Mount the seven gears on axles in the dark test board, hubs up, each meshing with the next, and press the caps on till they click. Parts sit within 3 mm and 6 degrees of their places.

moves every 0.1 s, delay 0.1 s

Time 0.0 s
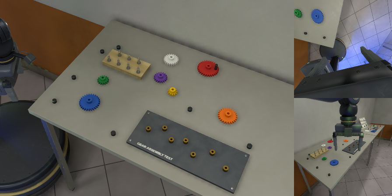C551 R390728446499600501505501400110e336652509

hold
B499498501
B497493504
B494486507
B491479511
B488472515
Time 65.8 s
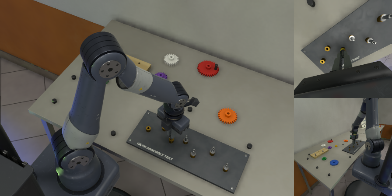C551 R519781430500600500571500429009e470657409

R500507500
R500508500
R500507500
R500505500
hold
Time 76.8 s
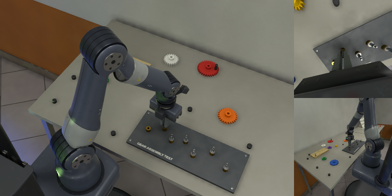C551 R513784443500600500579500439009e470658415

R500505499
hold
hold
R500501500500500500511
hold
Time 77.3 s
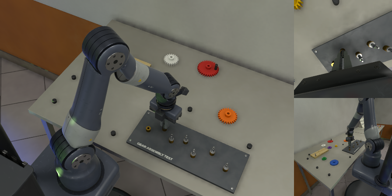C551 R513785443500600500579500439013e471659416

hold
hold
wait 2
R500496499
R500491499
R500484500
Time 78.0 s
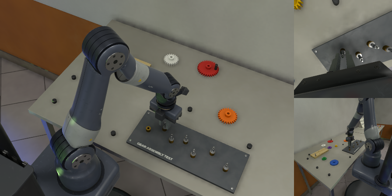C551 R513784443500600500579500439020e470658415

R498480502500500500504
R492478511
R485479523500499500500
R477484534
R472488542500498501500
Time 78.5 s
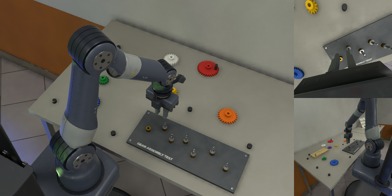C551 R506773455501600499580499440024e461655414

R470491545501498501500
R469494546501498500500
R469496546501498500500
R469497546500498501500
R469499546500498501500
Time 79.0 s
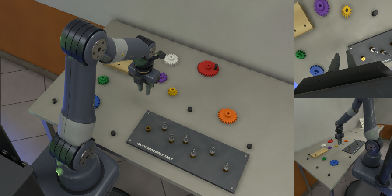C551 R489770480501600499582499443024e456657423

R470500547501498501500
R469500547501498501500
R469501546
R469502546501498500500
R470503546501498500500
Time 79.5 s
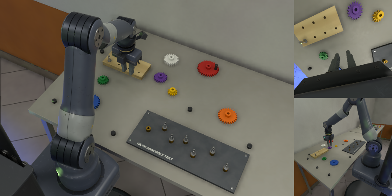C551 R475770504501600500584499446024e453662438

R469504546500498501500
R471506545500498501500
R472507542501498500500
R475508537
R480509529501499501500
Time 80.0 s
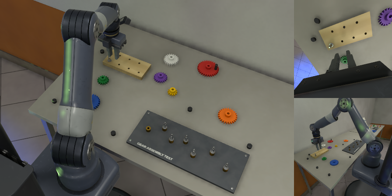C551 R459774529501600500586499449024e448673455

R485511523501499501500
R491510514
R496507506
R499503502
R500502499500499500500
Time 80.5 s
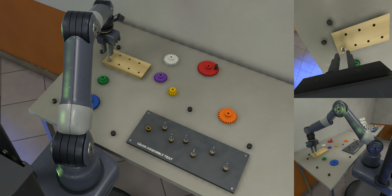C551 R455778535500600500586500449024e447679461

hold
hold
R500499499
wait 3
R501499498
hold
hold
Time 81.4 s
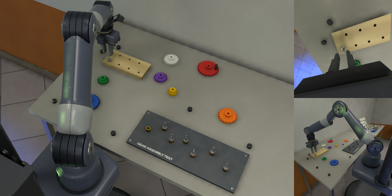C551 R455779535500600500587500450024e447679461

hold
R501502498
R502506497
R502513498
R501518499501500500495
R501514499
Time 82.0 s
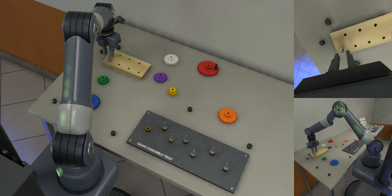C551 R456784535500600500587500450021e447681463

R501507499
R500502499
hold
hold
R501499499500500500481
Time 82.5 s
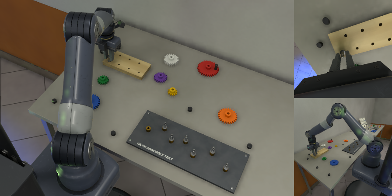C551 R456787535500600500587500450019e447682463

hold
hold
hold
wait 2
R500495498
R500490498
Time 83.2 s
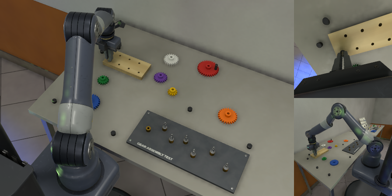C551 R456786535500600500587500450009e447682463

R500484499
R501481497
R506479488500501500500
R511479476
R517483464500501500500
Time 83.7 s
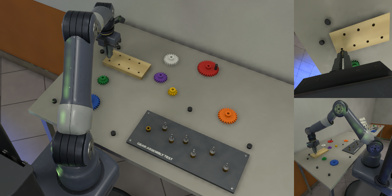C551 R457778531500600500586500450009e448675457

R521488456500502500500
R523491453
R522493452499502500500
R522496452499502500500
R523497452499502500500
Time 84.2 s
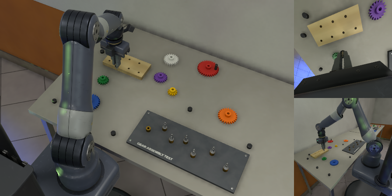C551 R469772505500600500584500447009e451663439

R523497453500502500500
R523498453500502499500
R523500453499502499500
R523501453499502500500
R523501452500502500500
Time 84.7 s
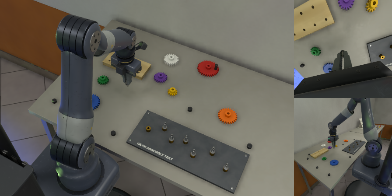C551 R481772479500600500582500443009e453656423

R522502452500502500500
R522504453499502499500
R523506453499502499500
R522507457
R519508461499502500500
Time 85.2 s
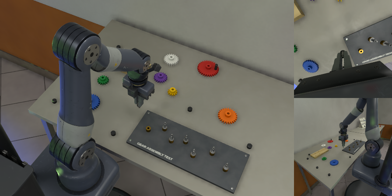C551 R491774456500600501581501441009e454653412

R515509469
R512510477
R508510485
R504507493500501499500
R502504497
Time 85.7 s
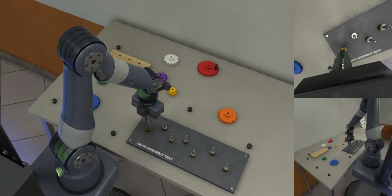C551 R497780443500600500579500439009e458654410

R500502499
R500501500
hold
hold
hold
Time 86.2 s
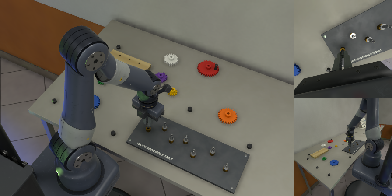C551 R498780443500600500579500439009e458654411

hold
hold
R500500501
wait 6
R500501499
R500502498
R500502498
R499502499
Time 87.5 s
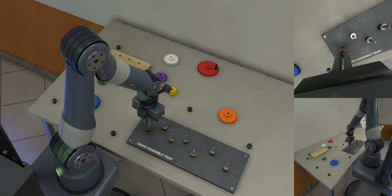C551 R498781443500600500579500439009e459654411

R500503500
R500504500
R500506500
R500508500
R500507500
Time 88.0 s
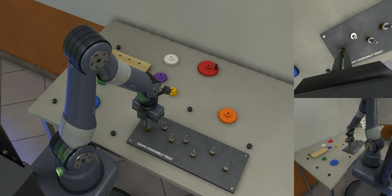C551 R497784443500600500579500439009e461655413

R500505500
R500502499
hold
hold
R500502499500500500511
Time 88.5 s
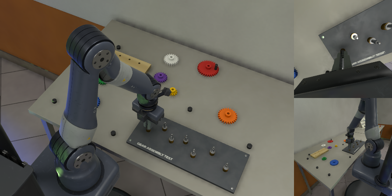C551 R497785443500600500579500439009e462655413

hold
hold
hold
R500499500
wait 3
R500496500
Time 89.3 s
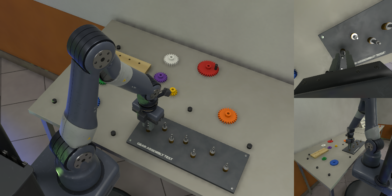C551 R497785443500600500579500439020e462655414

R500491500
R500484499
R499480501500500500518
R492479511500499500500
R483482522
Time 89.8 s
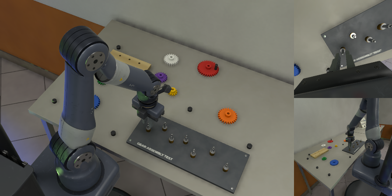C551 R497778443501600500579500439024e455653409

R474487533500498501500
R469491541500497501500
R467496543500497501500
R467498544
R467501544501498500500
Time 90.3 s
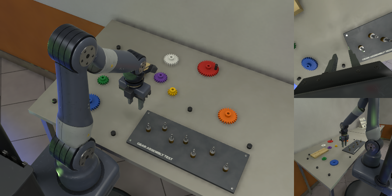C551 R482773463500600500582499442038e451653415

R467503544501497500500
R466504545500497501500
R467505544500497501500
R467508543501497501500
R468510542501498501500
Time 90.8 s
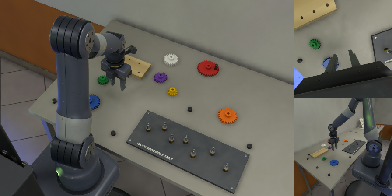C551 R465775488501600499584499446038e448658431

R470513540501498501500
R474515536501498501500
R480516527501498500500
R486516519
R492514510
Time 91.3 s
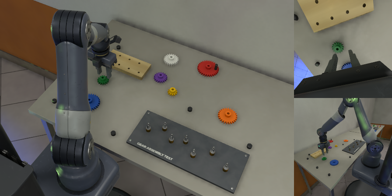C551 R451782507501600500586499450038e444666446

R497510505
R499506501
hold
hold
R501500499
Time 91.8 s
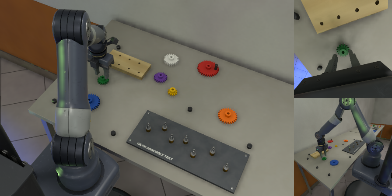C551 R450786509501600500586500450038e444668449

hold
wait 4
R501498499
hold
hold
hold
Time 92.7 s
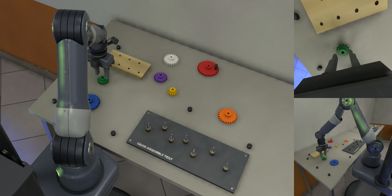C551 R450786509501600500586500450038e444668448

R500503499
R500507499
R501509500
R501509500500500501494
R500507499
R500504499
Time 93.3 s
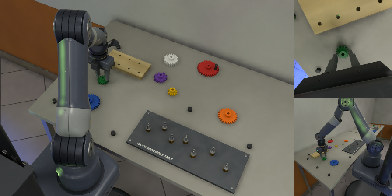C551 R450791509500600500586500450032e445670451

R500502499
hold
hold
R501499499500499500468
hold
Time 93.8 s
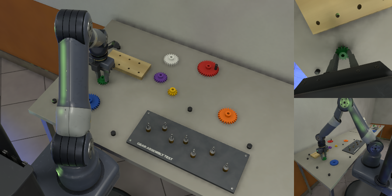C551 R450791509500600500587500450026e445670452

hold
R500499499
hold
hold
R500495499
R501490499
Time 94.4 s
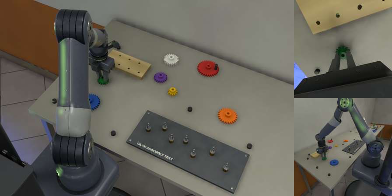C551 R450790509500600500587500450022e445670451

R503484496500501500500
R507479490
R514475480500501500500
R521474471500501500500
R526478465500502500500
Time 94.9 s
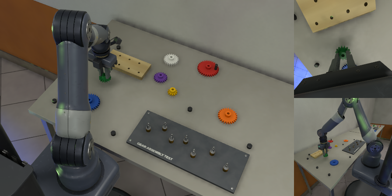C551 R455780501500600500586500449022e446663440

R529483461500503499500
R530487459
R530489460499502500500
R531491460499503500500
R531493458
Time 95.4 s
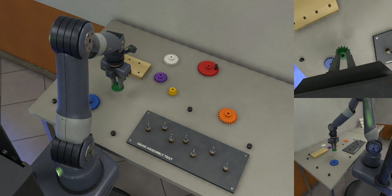C551 R471772480499600500583501445022e449655422

R531495458500502499500
R531497459500503499500
R531498459
R531500458499502500500
R529502462499502500500
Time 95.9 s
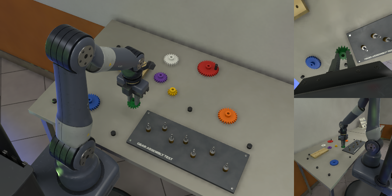C551 R487771457499600501581501441022e450652410

R527505465499502499500
R522507472499502499500
R516507479
R511508486
R506507493
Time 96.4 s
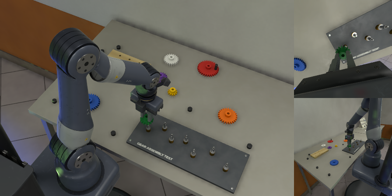C551 R497774443500600500580501439022e454652407

R502505497
R501502499
hold
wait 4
R499500500
hold
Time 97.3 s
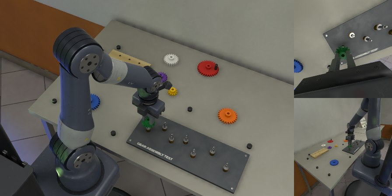C551 R498776442500600500580500439022e455653408

R500500500
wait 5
R500500500
R500501500
R500504500
R500506500
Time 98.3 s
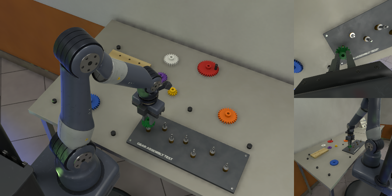C551 R497777443500600500580500439022e456653409

R500506500
R500506500
R500507500
R500508499
R500507499
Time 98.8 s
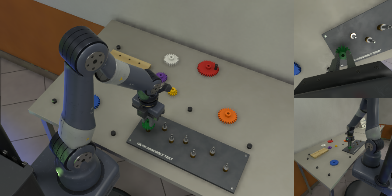C551 R498781443500600500580500439022e459654411

R500506499
R500506500
R500506500
R500505500
R500503500
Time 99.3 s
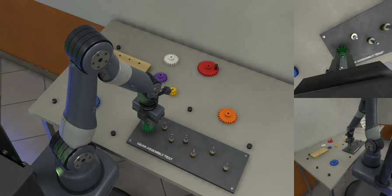C551 R497784443500600500580500439022e461655413

hold
hold
R500501500500501500510
hold
hold
hold
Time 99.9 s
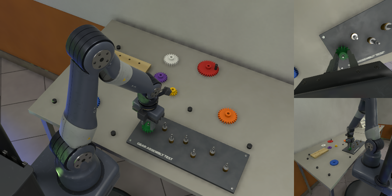C551 R497784443500600500579500439032e462655413

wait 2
R500496499
R500491499
R500485500
R498482501500499500506
R487481506500498500500
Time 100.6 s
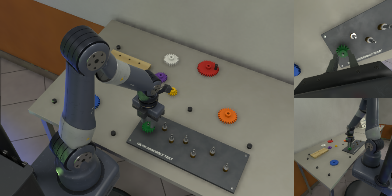C551 R497779443500600500579500439032e457653410

R475483514500497500500
R463488521500496500500
R455493525500494500500
R452497527500494501500
R452500528501494501500
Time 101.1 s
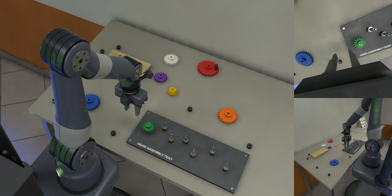C551 R475773456501600500585499447038e447652407

R451503528501494501500
R451505528500494501500
R452507528500494501500
R453510527501494501500
R457513524501495501500
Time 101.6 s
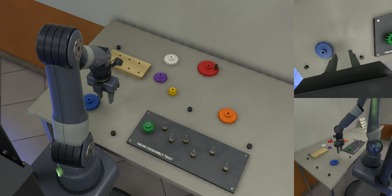C551 R450777471501600500590499457038e442653416

R462515522500495501500
R471517517500496501500
R479517512501497501500
R488514507
R495510503
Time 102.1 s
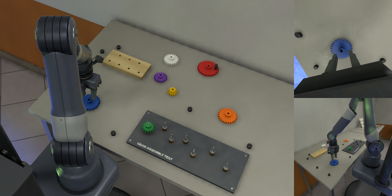C551 R438784479501600500592499462038e438657429

R499506501
R500503500
hold
hold
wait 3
R501499499
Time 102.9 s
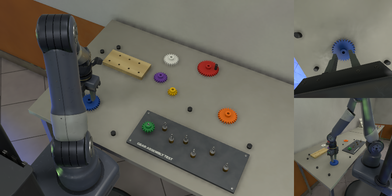C551 R438786479500600500592500462038e438658431

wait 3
R501503499
R502507499
R502509499
R501510499500500500494
R500508499
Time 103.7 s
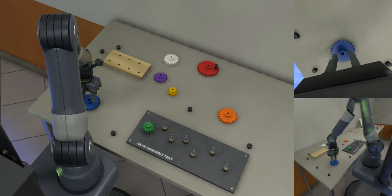C551 R438789479500600500592500462038e439659434

R500505500
hold
hold
R501500499500500500467
hold
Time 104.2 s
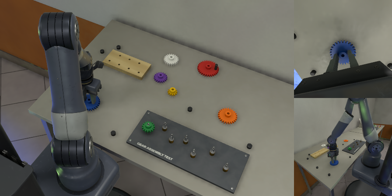C551 R438791479500600500592500462027e439660435

hold
hold
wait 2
R500496499
R501491499
R504484498
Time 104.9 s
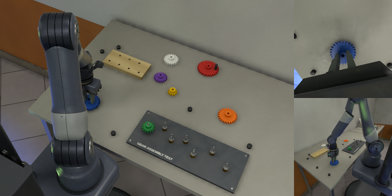C551 R438789478500600500592500462022e439659434

R510478495500501500500
R522474490500502500500
R534474485500503500500
R541478481500504500500
R545483479500504500500
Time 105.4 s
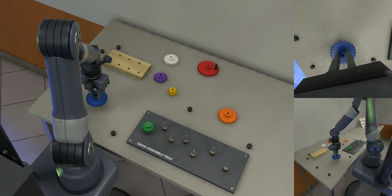C551 R451777472500600500591501458022e443654419

R547487479500504499500
R547489478499504499500
R547491478499504499500
R548493479500504499500
R549495478500504499500
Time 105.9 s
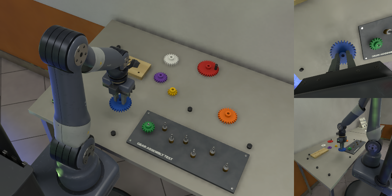C551 R476772461499600501587501451022e447652409

R549497478499504499500
R549499478499504499500
R548500479499505499500
R545502480499504499500
R541505481499503499500
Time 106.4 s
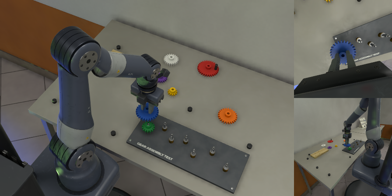C551 R501771449500600500583501444022e456653409

R534507485500503499500
R525508489
R516508492500501500500
R509507496500501500500
R504505499
